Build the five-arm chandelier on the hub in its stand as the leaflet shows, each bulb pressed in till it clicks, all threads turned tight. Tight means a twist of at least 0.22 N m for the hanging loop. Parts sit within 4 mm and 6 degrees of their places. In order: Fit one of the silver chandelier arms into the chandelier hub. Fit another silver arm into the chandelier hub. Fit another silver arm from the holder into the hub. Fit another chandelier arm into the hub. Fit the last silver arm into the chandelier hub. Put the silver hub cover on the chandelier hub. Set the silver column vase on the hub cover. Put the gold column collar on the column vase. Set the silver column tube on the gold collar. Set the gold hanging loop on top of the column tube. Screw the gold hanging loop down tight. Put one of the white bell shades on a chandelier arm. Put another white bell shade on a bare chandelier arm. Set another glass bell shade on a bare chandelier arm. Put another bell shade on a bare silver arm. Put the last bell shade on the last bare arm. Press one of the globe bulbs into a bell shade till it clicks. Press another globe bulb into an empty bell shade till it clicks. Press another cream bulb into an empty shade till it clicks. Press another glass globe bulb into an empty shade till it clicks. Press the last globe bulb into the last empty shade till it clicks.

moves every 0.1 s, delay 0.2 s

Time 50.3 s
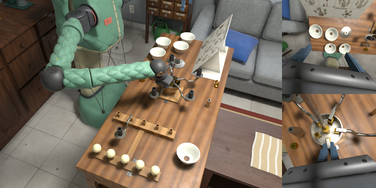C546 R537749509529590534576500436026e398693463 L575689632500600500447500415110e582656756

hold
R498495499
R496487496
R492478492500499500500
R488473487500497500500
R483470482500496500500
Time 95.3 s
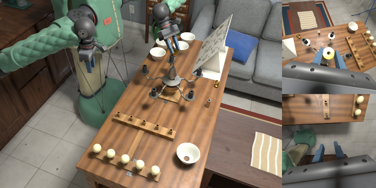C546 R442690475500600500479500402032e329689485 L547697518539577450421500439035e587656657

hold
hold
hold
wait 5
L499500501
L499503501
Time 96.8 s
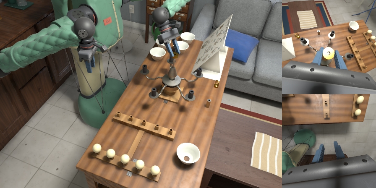C546 R441690475500600500479500402032e329689485 L547701518539577449421500439035e587658656

L500500502
hold
hold
L499505501
L499513501
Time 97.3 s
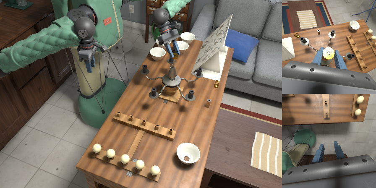C546 R441690475500600500479500402032e329689485 L547702518539577449421500439035e587658656

L500521501
L500526502
L499527502
L499524502
L499518501
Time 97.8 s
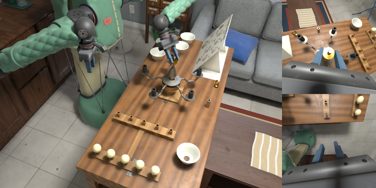C546 R442690475500600500479500402032e329689485 L547714518539577449421500439035e589664655

L499512502
L499505502
L500501502500500500518
hold
hold
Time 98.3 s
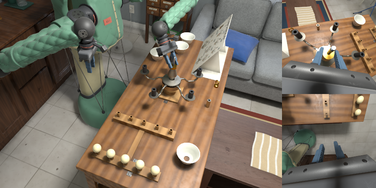C546 R441690475500600500479500402032e328689485 L547721518539577449421500439035e589668654

hold
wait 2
L496491506
L492484510
L494486509504498503500
L498492504508497507500
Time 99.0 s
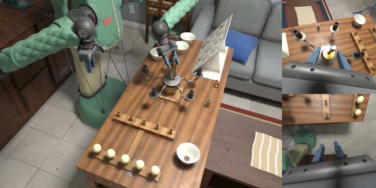C546 R442690475500600500479500402032e329689485 L546719519539577449421500439053e589666656

L505495495511496510500
L512496487513495511500
L521497479513494512500
L528499474512494512500
L535505475511494511500
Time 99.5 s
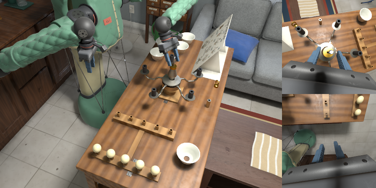C546 R441690475500600500479500402032e329689485 L549716516530590467426500433053e586665648

L539513479510495510495
L542520482509494509500
L541524486507494508500
L539528487505494507500
L539530487504494505500
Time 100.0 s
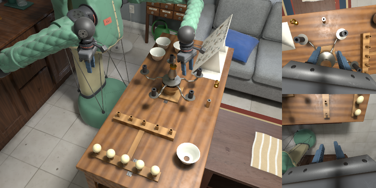C546 R442690475500600500479500402032e329689485 L569723503513598488433500425048e581674634

L537531487504495504500
L537532487503495503500
L534534488502495503500
L531534490501496502500
L525531493501496501500
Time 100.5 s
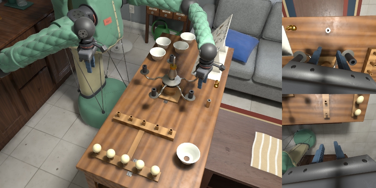C546 R441690475500600500479500402032e328689485 L589740495503600497441500419048e576687623

L517527495501496501500
L509520497
L505514500500499500500
L502506502500499500500
L500501502
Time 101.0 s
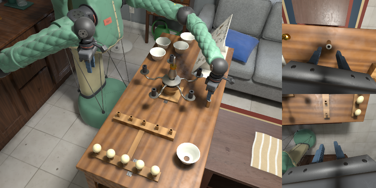C546 R441690475500600500479500402032e328689485 L600755491500600500446500416048e571695616

hold
hold
hold
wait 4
L499506501
L499515501
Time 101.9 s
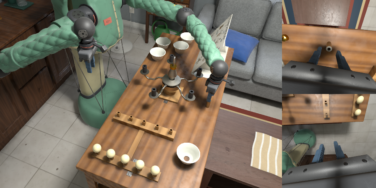C546 R441690475500600500479500402032e328689485 L600756491500600500447500415048e571696616

L499522502
L500523502
L500519502
L499512502
hold
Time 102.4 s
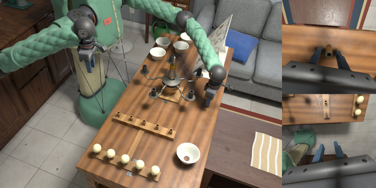C546 R442690475500600500479500402032e328689485 L600767491500600500447500415048e570701615

L499500502
hold
L499499501500500500460
L499498501500500500460
L499498502500500500460
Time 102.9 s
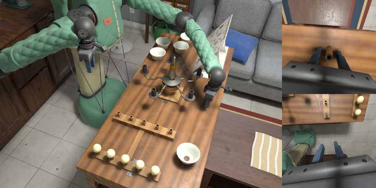C546 R441690475500600500479500402032e328689485 L600769491500600500447500415042e570702615

L500498502500500500479
hold
hold
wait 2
L499492502
L498485502
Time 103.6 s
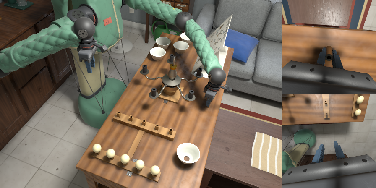C546 R441690475500600500479500402032e328689485 L600769491500600500447500415020e570702615

L495479504
L490474506
L486465509
L482459511
L478456513
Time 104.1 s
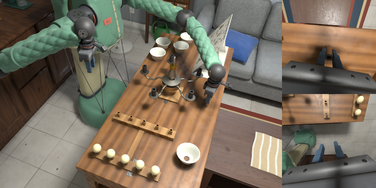C546 R441690475500600500479500402032e328689485 L597760492500600500447500415020e573696619

L476453513
L476453513
L476453513
L477453513
L475453514e498476503
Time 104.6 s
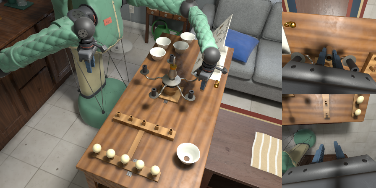C546 R441690475500600500479500402032e328689485 L585736499500600500447500415020e578683627

L476453514
L476454514
L474453514
L474455514
L473458515
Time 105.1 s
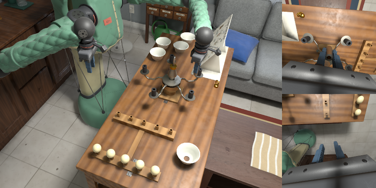C546 R441690475500600500479500402032e328689485 L573712505500600500447500415020e579669633

L469460517
L465468519
L463477520
L467491519
L474504515
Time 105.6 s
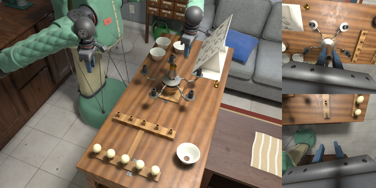C546 R441690475500600500479500402032e329689485 L556693514500600500447500415020e579659638

L484511510
L492510505
L496506503
L498501502
hold
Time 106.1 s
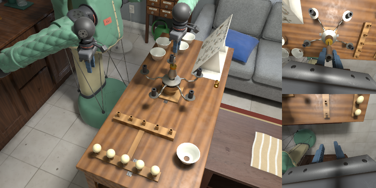C546 R442690475500600500479500402032e329689485 L546696519500600500447500415020e581661640

hold
hold
hold
hold
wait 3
L500500501
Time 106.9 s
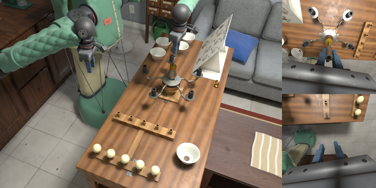C546 R441690475500600500479500402032e329689485 L546696519500600500447500415020e581661640

L500503501
L500504501
L500504502
L499504502
L499504502e498503495
L499503502
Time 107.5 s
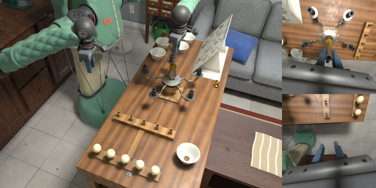C546 R441690475500600500479500402032e329689485 L546698519500600500447500415020e581662640

L500501502
hold
hold
hold
L499506501
L499516501
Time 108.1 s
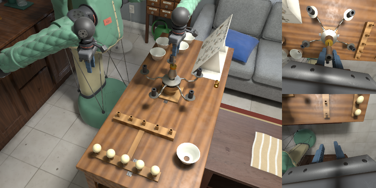C546 R441690475500600500479500402032e329689485 L547700519500600500447500415020e581662640

L500525502
L500527502
L500523501
L499517502
L499507502
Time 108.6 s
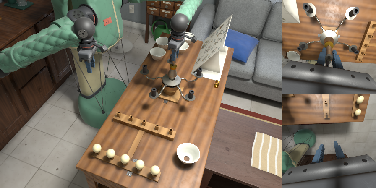C546 R442690475500600500479500402032e329689485 L546711519500600500447500415020e583669640

L500501501499500500518
L500498501
L500498502500500500500
hold
hold
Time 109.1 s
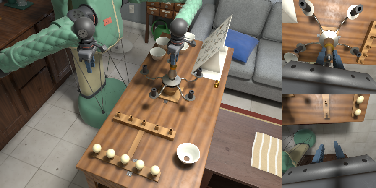C546 R441690475500600500479500402032e329689485 L546714519500600500447500415038e583670640

hold
R499497502
R499494502e504498498 L499495501e497498494
R500491502e504494498 L499491501e497494494
R500487502e504490498 L499487502e498491494
R500483502e503486498 L500483502e498489494
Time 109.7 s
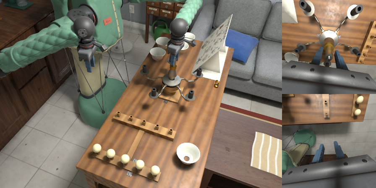C546 R441688475500600500479500402032e329688485 L546713519500600500447500415038e583668640

R500479502e503482498 L500480502e498485494
R499477502e504481497 L500477502e497482493
R499473501e506481496 L500473501e497480493
R500472501e507481496 L499472501e497480493
R500473502e505479497 L499473501e497480493
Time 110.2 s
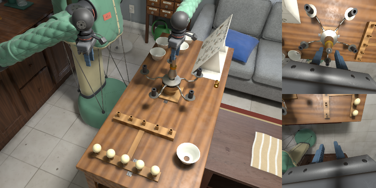C546 R441676475500600500479500402032e329678484 L547701519500600500447500415038e583657640

R500476502e504480497 L500476502e497481494
R500477502e504481498 L500478502e497483494
R500482502e503484498 L500481502e498486493
R499479502e504483497 L499479502e498485493
R499475502e504480497 L499476501e497481493
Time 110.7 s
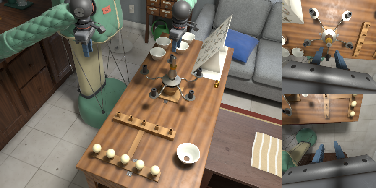C546 R441666475500600500479500402032e330667484 L547690519500600500447500415038e583646640

R499477502e503479498 L499477502e497481493
R500477502e504480498 L500477502e497483493
R500479502e504482497 L500479502e497485493
R500482502e504484498 L500482501e497486493
R499481502e504486497 L499482501e497487493
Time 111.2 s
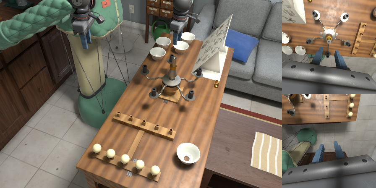C546 R441654475500600500479500402032e330656484 L546679519500600500447500415038e583635640

R499481502e505486497 L499481502e498487493
R500478502e505483497 L499478502e498484493
R500477502e504479498 L500478502e498482493
R500477502e503478498 L500476502e497481493
R499476502e504480497 L500476502e497482493
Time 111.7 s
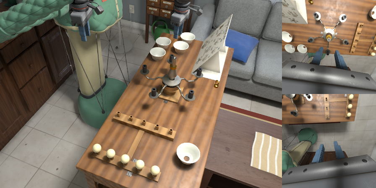C546 R441644475500600500479500402032e330646484 L546669519500600500447500415038e583625640

R499477502e504481497 L499477502e497482492
R500476502e505480497 L499477502e497481492
R500475502e505478497 L499476502e497481493
R500476502e504479497 L500476502e497481493
R499477502e504480498 L500477502e497482492
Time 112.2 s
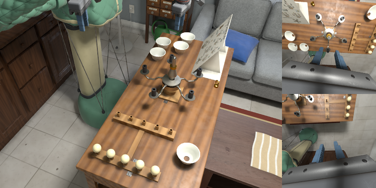C546 R442632475500600500479500402032e330634484 L546657519500600500447500415038e583613640

R499476502e504480497 L500476502e497481492
R499476502e504480497 L499477502e497482492
R500475502e505479497 L499476502e497481492
R500475502e505479497 L499475502e497481492
R500476502e504479497 L500475502e497481492
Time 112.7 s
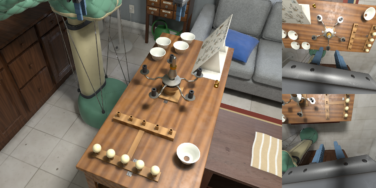C546 R441620475500600500479500402032e329622484 L546645519500600500447500415038e583601641

R499477502e503478498 L500477502e497481492
R499479502e502478499 L499480502e497483492
R500482502e502479499 L499482502e497485492
R500486502e503486498 L500486502e497490492
R499489502e504493497 L500490502e497495492
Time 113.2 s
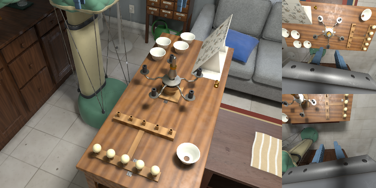C546 R441609475500600500479500402032e328609485 L546634519500600500447500415038e584589641

Re505499497 Le497500492
L499497501
hold
hold
hold
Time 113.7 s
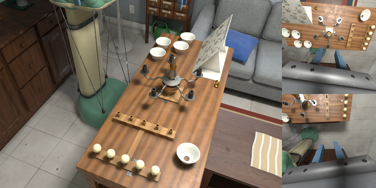C546 R441607474500600500479500402032e328607485 L546632519500600500447500415038e583587640

R501498503 L500498504
R506502505500501500500 L501501510
R514508507500503500500 L503506517
R524516509500504500500 L506512527
R533523511499505500500 L509516536
R540528513499507500500 L511520544
